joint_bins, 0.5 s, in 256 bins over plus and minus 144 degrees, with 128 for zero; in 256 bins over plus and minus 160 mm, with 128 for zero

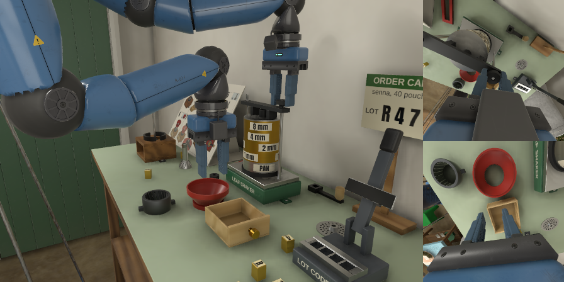R joints -20 4 99 0 -103 116, 438 -86 122, 0 -1 -100, 100 -10 0, 38. L joints -27 53 44 0 -97 45, 640 -73 257, 0 1 -100, 31 -95 -1, 29. Torso joints 825. Base. Camera 147 -641 361, 45 85 -27, 88 -47 -2

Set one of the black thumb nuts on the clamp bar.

128 128 128 128 128 128 104 128 128 128 128 128 75 3 128 128 128 128
